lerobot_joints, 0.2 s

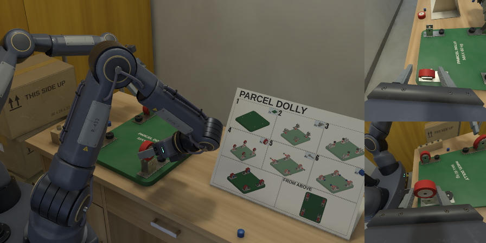R joints -18 29 -57 106 48 94 42, 374 -210 848, -8 85 -52, 99 -2 -17, 54. L joints 0 52 14 56 16 63 85, 644 23 865, 11 -72 -69, -99 2 -17, 66. Torso joints 337. Base. Camera -411 -912 1550, 70 52 -50, 59 -81 -2
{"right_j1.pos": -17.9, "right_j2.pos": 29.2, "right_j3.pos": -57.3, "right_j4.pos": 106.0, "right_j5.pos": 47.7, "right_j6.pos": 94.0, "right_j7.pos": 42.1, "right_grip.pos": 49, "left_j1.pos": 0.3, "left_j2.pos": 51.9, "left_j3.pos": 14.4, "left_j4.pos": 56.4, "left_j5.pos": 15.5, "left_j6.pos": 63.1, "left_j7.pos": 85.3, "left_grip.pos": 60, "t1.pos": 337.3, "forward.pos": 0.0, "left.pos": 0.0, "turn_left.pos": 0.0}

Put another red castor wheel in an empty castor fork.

{"right_j1.pos": -17.4, "right_j2.pos": 29.7, "right_j3.pos": -56.9, "right_j4.pos": 106.2, "right_j5.pos": 47.9, "right_j6.pos": 93.7, "right_j7.pos": 41.4, "right_grip.pos": 40, "left_j1.pos": 0.3, "left_j2.pos": 51.9, "left_j3.pos": 14.4, "left_j4.pos": 56.4, "left_j5.pos": 15.5, "left_j6.pos": 63.1, "left_j7.pos": 85.3, "left_grip.pos": 60, "t1.pos": 337.4, "forward.pos": 0.0, "left.pos": 0.0, "turn_left.pos": 0.0}
